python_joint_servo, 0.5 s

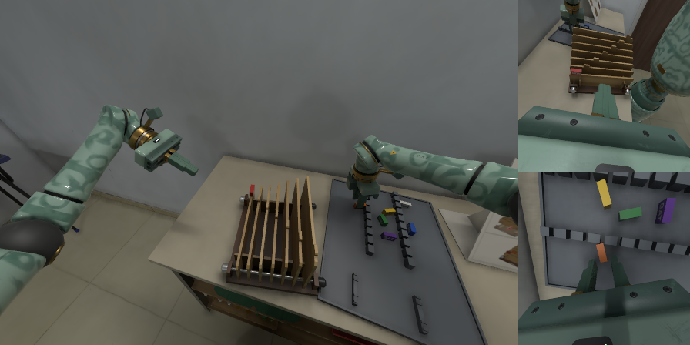R joints 89 43 -96 75 -134 99 -84, 573 -345 830, -1 -20 -98, -100 2 0, 26. L joints 64 33 -30 74 157 -129 -24, 528 175 1009, -27 -82 -50, -95 31 1, 0. Torso joints 279. Base. Head 0 42. Camera 174 0 1321, 74 0 -67, 0 -100 0
right.servo_j([1.555, 0.747, -1.668, 1.312, -2.345, 1.726, -1.467])
right.gripper.move(0.026)
left.servo_j([1.122, 0.579, -0.530, 1.289, 2.743, -2.256, -0.420])
left.gripper.move(0.000)
torso.move(0.279)
base.move(0.000, 0.000, 0.000)
head.move(0.001, 0.734)

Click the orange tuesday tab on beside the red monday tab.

right.servo_j([1.502, 0.737, -1.660, 1.270, -2.347, 1.666, -1.460])
head.move(0.002, 0.736)
